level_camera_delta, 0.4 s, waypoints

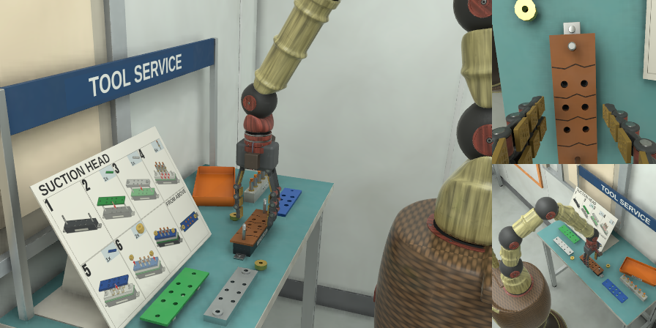R 37 535 1146, 0 100 -1, -94 1 34, 70. Base. Camera 605, 1 34 94, 100 -3 0

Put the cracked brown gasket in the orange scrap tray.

R502520512501500500500 B500500500
